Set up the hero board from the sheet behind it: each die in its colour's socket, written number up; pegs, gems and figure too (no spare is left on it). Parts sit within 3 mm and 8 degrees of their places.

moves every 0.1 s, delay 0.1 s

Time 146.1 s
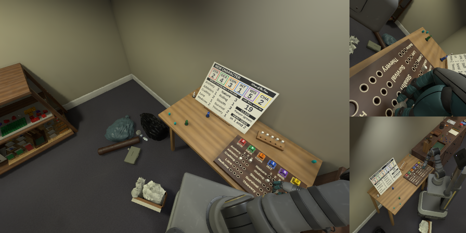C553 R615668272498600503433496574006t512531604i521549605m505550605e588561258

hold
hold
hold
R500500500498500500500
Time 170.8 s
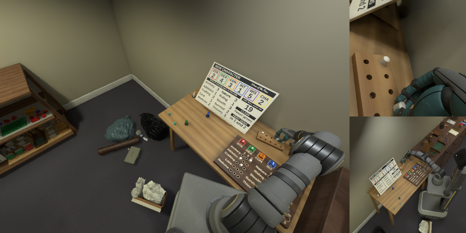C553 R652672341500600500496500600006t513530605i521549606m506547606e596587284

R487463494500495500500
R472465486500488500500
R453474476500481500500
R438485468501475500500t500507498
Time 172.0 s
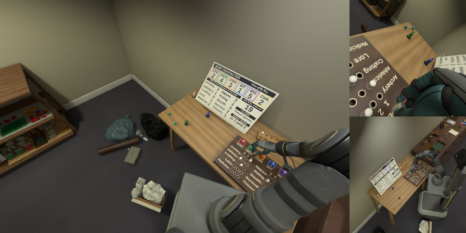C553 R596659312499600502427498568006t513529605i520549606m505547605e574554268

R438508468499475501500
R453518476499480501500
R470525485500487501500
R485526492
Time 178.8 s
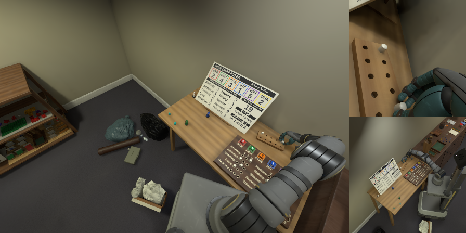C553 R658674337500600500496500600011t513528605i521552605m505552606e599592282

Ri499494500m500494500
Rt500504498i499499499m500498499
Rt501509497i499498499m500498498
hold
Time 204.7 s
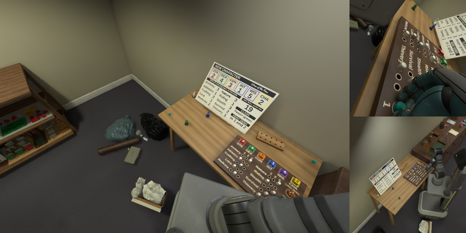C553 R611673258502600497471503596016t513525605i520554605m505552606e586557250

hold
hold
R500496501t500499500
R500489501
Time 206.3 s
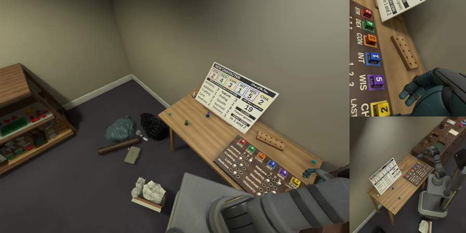C553 R654659286499600498522502598023t513522605i520557605m505557605e591564261

R572501547502525499500
R572500547501525499500
R568504545501524499500
R562511541501522498500
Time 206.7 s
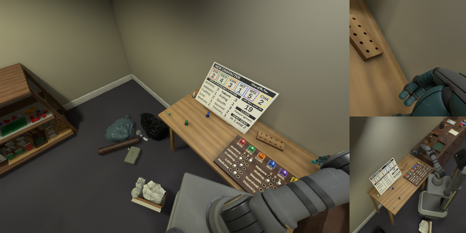C553 R677659300498600499548502588023t513522605i520557605m505557605e599577269

R548521533501518498500
R531531522
R516534512500506499500
R507531504
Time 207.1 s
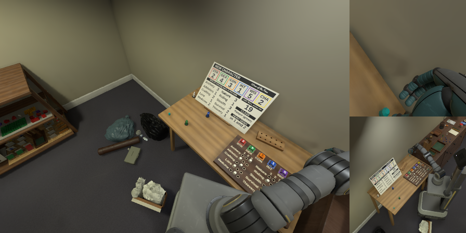C553 R690667309499600500561501579023t513522605i520557605m505557605e604594273

R502521501500501499500
R500512500
hold
hold
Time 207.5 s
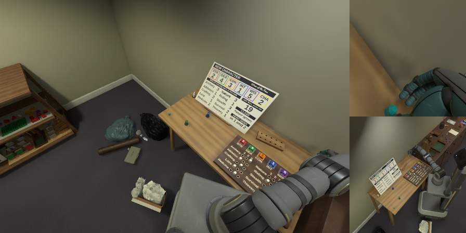C553 R690673309500600500562500579023t513522605i520557605m505557605e605598273

R500500500
hold
R500500500
R500505501
R500510502
R499514502
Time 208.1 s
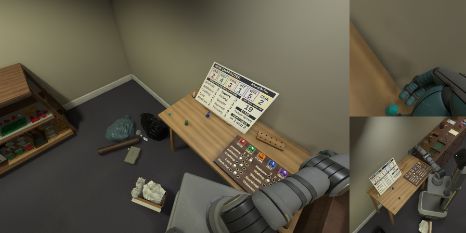C553 R690674309500600500561500579023t513522605i520557605m505557605e605599273

R499514501
hold
R500505500
hold
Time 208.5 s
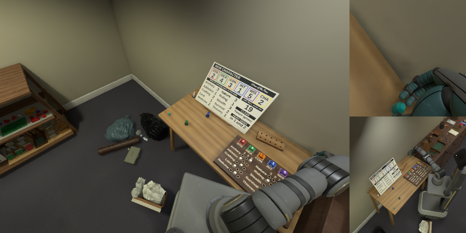C553 R690678310500600500562500579023t513522605i520557605m505557605e606601273

hold
hold
Rt500506500i500497501m500495500
hold
Ri500496500m500494500
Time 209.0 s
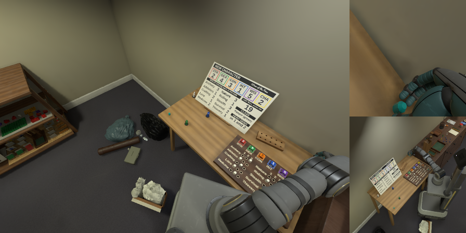C553 R690678310500600500561500579019t513524605i520556605m505555606e606601273

Rt500505500i500493500m500494500
Rt500505500m500494500
Rt499501500i500494500m500494500
Rt500504499i499498499m500498499
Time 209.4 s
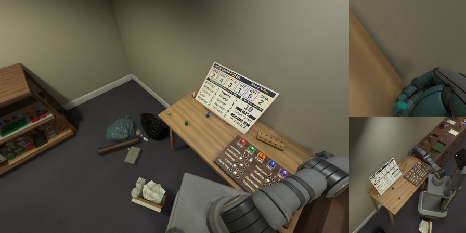C553 R690678310500600500561500579010t513527605i521550606m505549606e606601273

Rt500507498m500498498
R500496501i499499499m500499498
R500488501t501507498e500491497
R499475500
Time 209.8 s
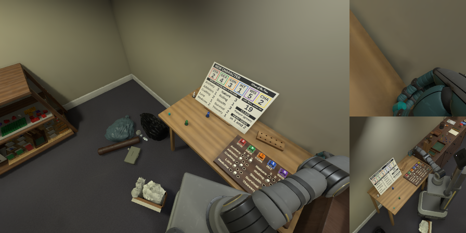C553 R690678310500600500561500579009t513528605i520551606m505549606e606601273

R498461499
R489455491500499500500
R474456480500497500500
R456466466500496500500
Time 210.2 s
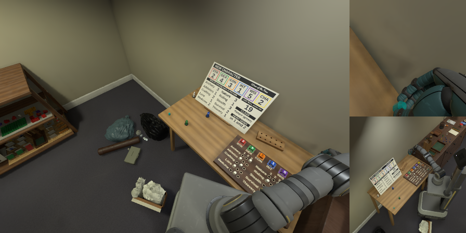C553 R690668309500600500561500579009t513529605i520551606m505549606e604593273

R441480457500494500500
R432491451500494501500
R429498449500493501500
R429500448500493501500
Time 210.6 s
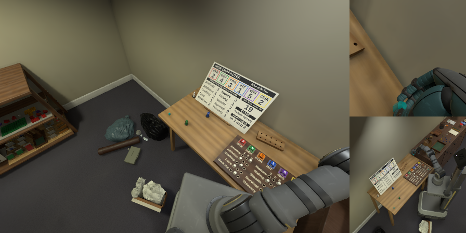C553 R671659295501600500557499582009t513529605i520551606m505549606e592567265

R430500448499493501500e468463468
R430500448499493501500
R430500448499493501500
R430501448500493501500
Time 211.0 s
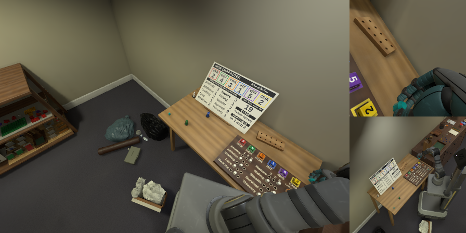C553 R649659278501600500550499587009t513529605i520551606m505549605e582555255

R430501448500493501500
R433503451500493501500
R437506454499494501500
R449515463499495501500
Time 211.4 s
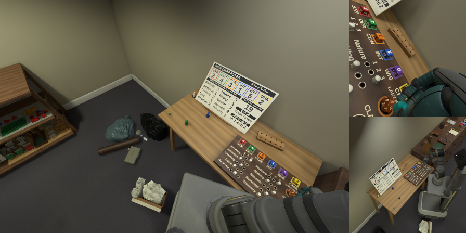C553 R627659262501600500543499590009t513529605i520551606m505549605e572549249

R465526474
R481531485500498501500
R492529493
R497521498500499501500
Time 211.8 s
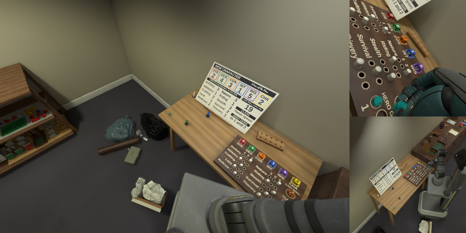C553 R615667253501600500540500592009t513529605i520551606m505549605e577552246

hold
hold
hold
hold
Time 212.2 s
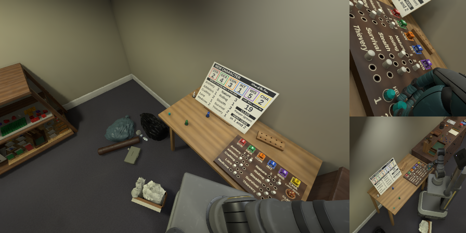C553 R615671253500600500540500592009t513529605i520551606m505549605e580553246

R501501500499500500500
R501502500498500500500
R501503500
R501505500
R501505500
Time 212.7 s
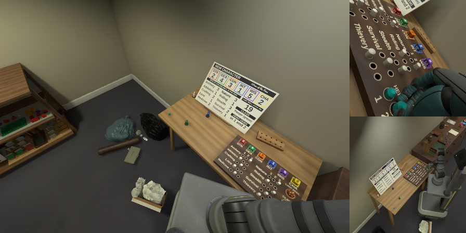C553 R615672253500600499539501592009t513529605i520551606m505549605e580554247

R501505500
R500503501
hold
hold
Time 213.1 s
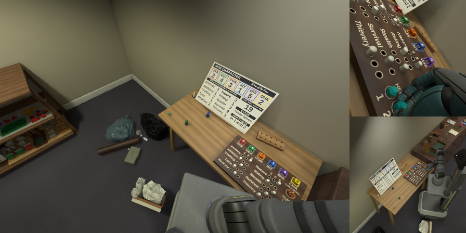C553 R615673253500600499539501592009t513529605i520551606m505549605e582555246

hold
Rt500504499m500498499
Rt500501500i500499500m500499500
Rt500499500i500501500m500501500
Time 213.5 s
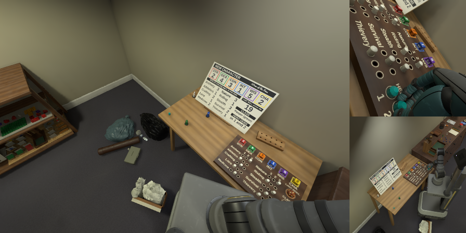C553 R615673253500600499540501592010t513528605i520551606m505550606e582555246

Rt500499500i500501500
Rt500498500i500502500m500502500
Rt500498500i500503500m500503500
Rt500495500i500506500m500506500
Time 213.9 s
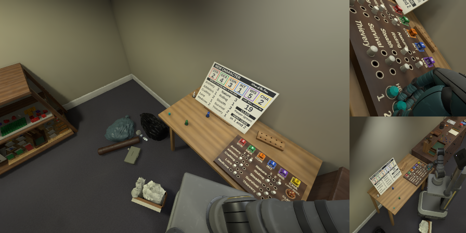C553 R615673253500600499540501592014t513526605i520553606m505552606e582555246

Rt500493500i500507500m500508500
hold
Ri500502499
hold
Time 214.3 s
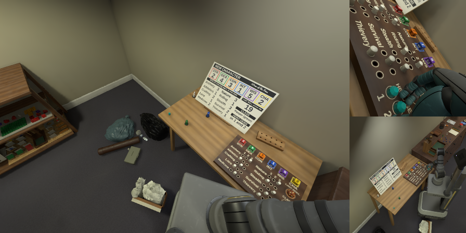C553 R615673253500600499540501592027t513520605i520560606m505559606e582555246

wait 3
R500498501
R500492501
R500482502
R500469507500498500500
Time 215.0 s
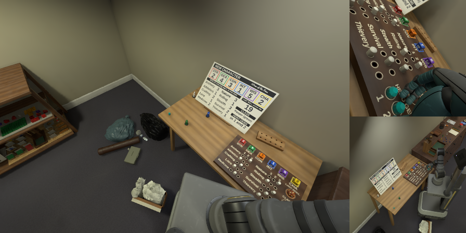C553 R615671253500600499540501592028t513520605i520559605m505560606e580553247

R500461517500495501500
R498465539500489501500
R496476562500483500500
R493489579500478500500
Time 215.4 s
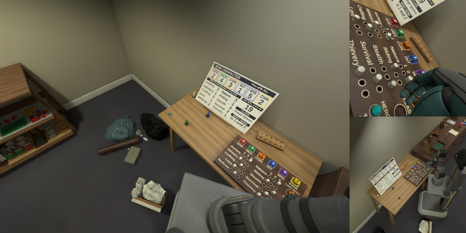C553 R615660262500600498531502595028t513519605i520559605m505560606e568548249

R490496586500476500500
R485499588501475500500
R481500588501474500500
R474499587501474500500
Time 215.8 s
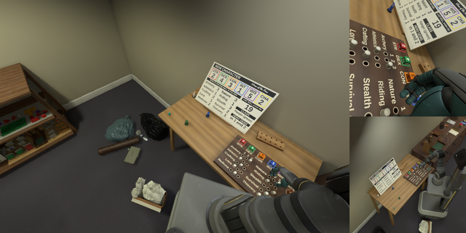C553 R610659290500600498503502600028t513519605i520559605m505560606e568548256

R469500584501474500500
R462500581501474500500e506507524
R455500578501474500500
R449500573501475501500
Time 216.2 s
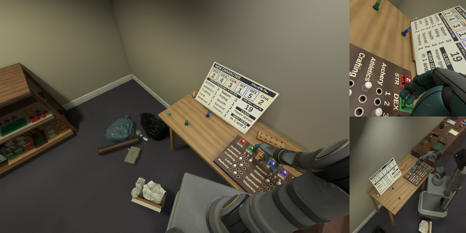C553 R599659317501600498474502597028t513519605i520559605m505560606e570551264

R443499569501476501500
R438500563501477501500
R433500559501477500500
R429500555501478500500
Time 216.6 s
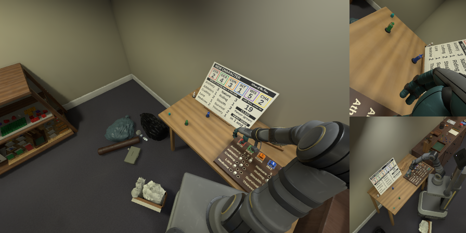C553 R580659338500600499450501586028t513519605i520559605m505560606e568554273

R427499552501479500500
R426499549501479501500
R424499546501480501500
R423500543501480501500e483517531
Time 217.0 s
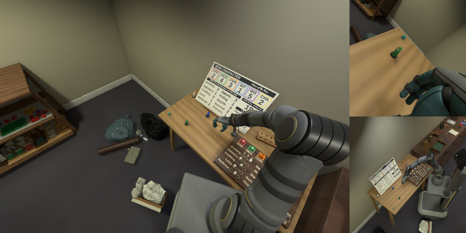C553 R556659354500600499430501572028t513519605i520559605m505560606e563558283

R423500541501481500500e480519531
R425500538501482500500e478521531
R429501535501484500500e475523530
R439505529501486501500
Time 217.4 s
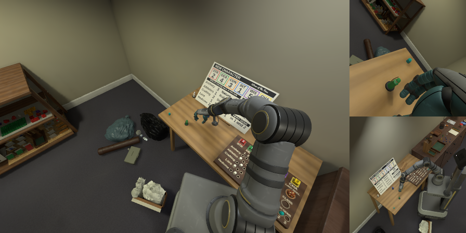C553 R531660367501600500417501556028t513519605i520559605m505560606e556564294

R452510522500489501500
R470515514500493501500
R485516507
R495512503
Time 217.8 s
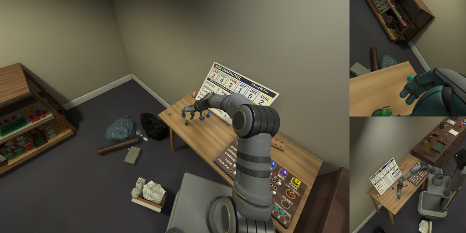C553 R518664373500600499412500547028t513519605i520559605m505560606e551571300

hold
hold
hold
hold
hold
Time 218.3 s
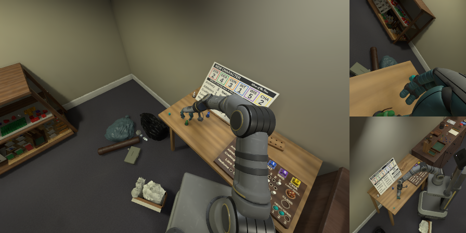C553 R518665373500600500412500547028t513519605i520559605m505560606e551573301

hold
R502499499
hold
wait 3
R502506499
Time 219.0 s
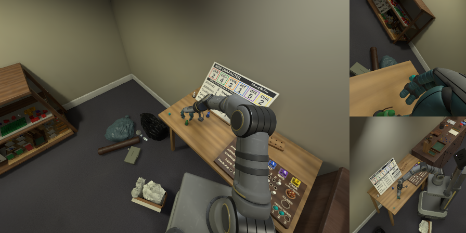C553 R518665373500600500412500547028t513519605i520559605m505560606e551572301

R503512499
R503520499
R503523499
R502522499
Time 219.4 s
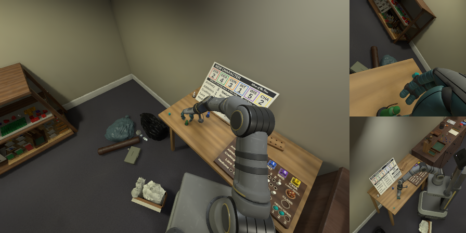C553 R519670373500600500412500547028t513519605i520559605m505560606e552575303

R501518500
R501511500
hold
hold
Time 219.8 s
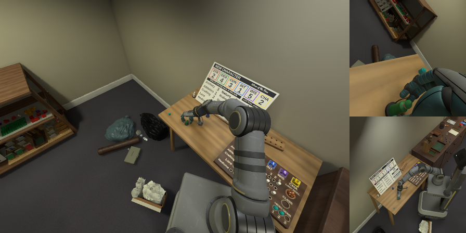C553 R519675373500600500412500547028t513519605i520559605m505560606e553578304

hold
Rt500505499i500498500m500496499
Rt500507499i500496500m500494499
Rt500506500
Ri500496500m500495500
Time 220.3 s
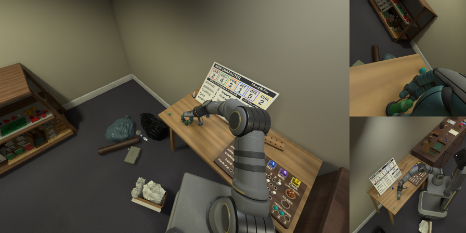C553 R519675373500600500412500547018t513525604i520556605m505555605e553578304

Rt500503500i500496500m500496500
Rt500504500i500496500m500496500
Rt500505500i500496500m500495500
Ri500495500m500496500
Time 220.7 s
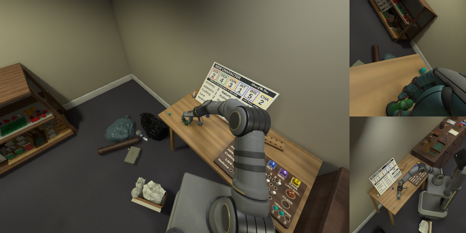C553 R519675373500600500412500547010t513528605i520552605m505550605e553578304

Rt500499500i500495500m501500500
Rt500502499i499500500m500499499
Rt500507498i499499499m500497499
Ri499500499m500498499
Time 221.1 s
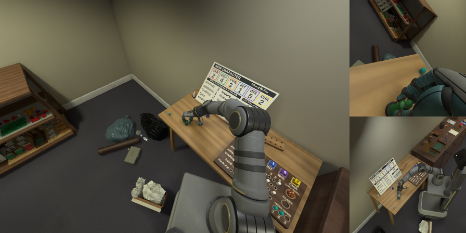C553 R519675373500600500412500547010t513528605i520550606m505549605e553578304

R500499500t500506498
R500492500t500505499m500498499
R501483499t500504499
R504469497i500498499e501480487
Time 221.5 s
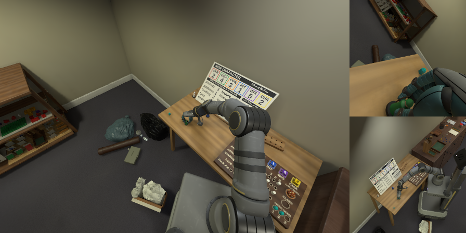C553 R519673373500600500412500547009t513530605i520551605m506550605e552577303

R510459493500502500500e503472481
R527460483500508500500e511465472
R545468471500513500500
R561482460500518500500t500505499i499498500m500497499
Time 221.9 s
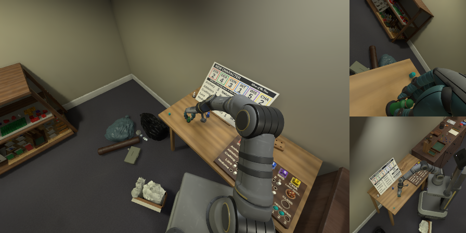C553 R526662368500600500415500553009t513530605i520551605m506550605e555567296

R569491455500521500500m499496499
R571497451499522500500i499497500
R571499450499522500500
R570500448499522500500
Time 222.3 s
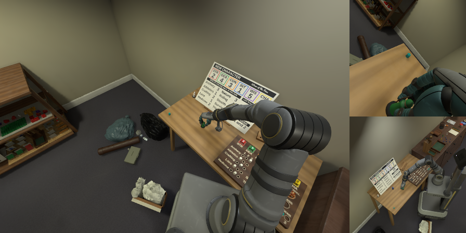C553 R548659354500600500430499571008t513529605i520551606m505549605e562557282

R569500447499522500500e513483462
R568500445499523500500
R566500444499523500500
R564501441500524500500
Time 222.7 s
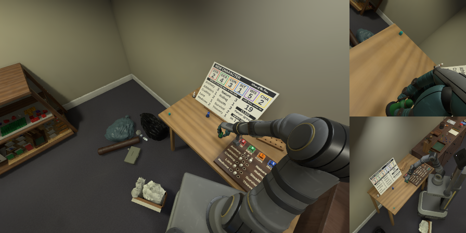C553 R570659336499600500450500587008t513529605i520551606m505549605e565551270

R561501440500524500500
R559500437499524500500
R557500435499524500500
R554500433499524500500
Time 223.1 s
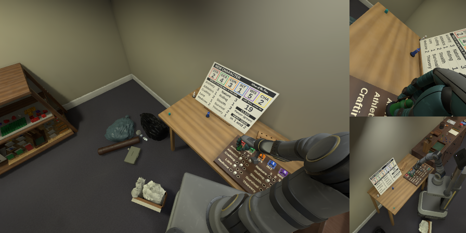C553 R590659316499600500475499597008t513529605i520551606m505549605e566549262

R552500431499525500500
R549500430499525500500
R547500428499525499500
R545500427499525499500
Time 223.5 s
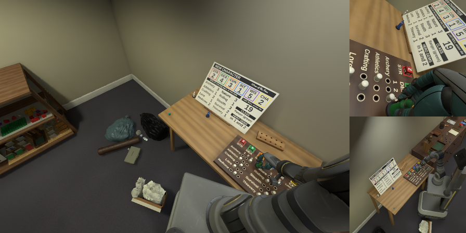C553 R606659294499600501503499600008t513529605i520551606m505549605e566548255

R542500426499524500500
R539501429499523500500
R535504435499521500500
R527513449499517500500
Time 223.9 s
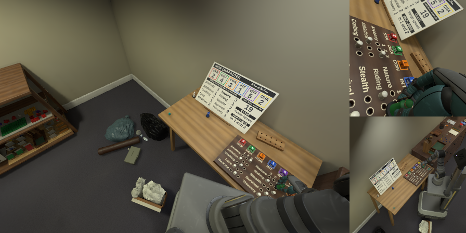C553 R619660270499600500529500596008t513529605i520551606m505549605e570549251

R519521464500512500500
R510525480500507500500e526513494
R505522491
R501515498
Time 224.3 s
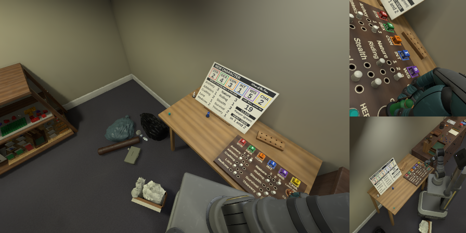C553 R624666261499600501539500592008t513529605i520551606m505549605e577552249

hold
hold
hold
hold
hold
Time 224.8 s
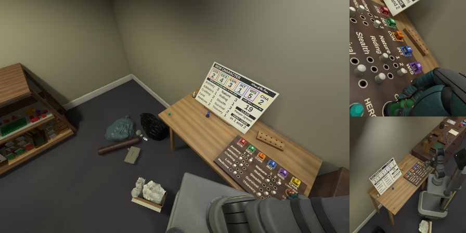C553 R624668261499600501540500592008t513529605i520551606m505549605e580554249

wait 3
R500500501500500499500
R500501501500500498500
R500503501501500498500t499506498m501498499
R500505500
R500506500
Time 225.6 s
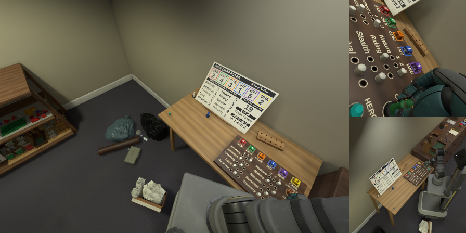C553 R624669261501600501540498592008t512530605i520551606m505549606e581554248

R500506501
R501504501
hold
hold
